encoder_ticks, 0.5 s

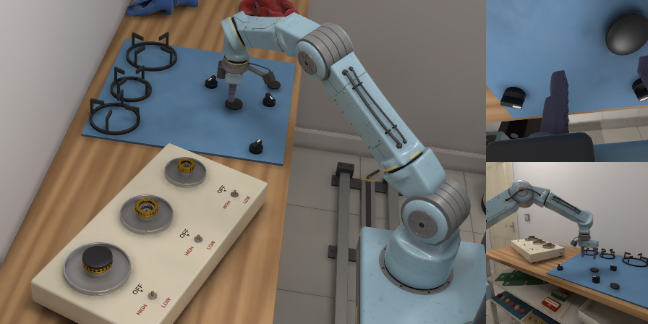R joints 32 51 -18 69 -4 73 -74, 542 -418 90, 1 0 -100, 4 -100 0, 58. Torso joints 508. Base. Camera 425 1242 1252, 3 -77 -64, -99 -12 9
2409,2624,1838,2835,2006,2881,1203,58,508,0,0,2048

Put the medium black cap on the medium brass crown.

2458,2691,1845,2772,2017,2875,1194,58,508,0,0,2048
